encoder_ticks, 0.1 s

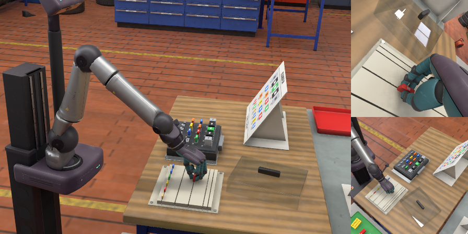R joints -12 19 -10 105 27 19 -32, 581 66 32, 4 0 -100, 98 22 4, 5, tips 15 36 124, 24 55 126, 6 56 125, -10 40 65, -21 39 59. Torso joints 548. Base. Camera 1057 -1339 935, -34 85 -41, 92 38 3
1916,2267,1939,3242,2359,2261,1685,5,15,36,124,24,55,126,6,56,125,-10,40,65,-21,39,59,548,0,0,2048

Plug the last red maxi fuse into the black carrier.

1915,2266,1938,3241,2358,2262,1686,0,19,63,112,21,43,120,5,43,118,-10,40,63,-21,39,57,548,0,0,2048
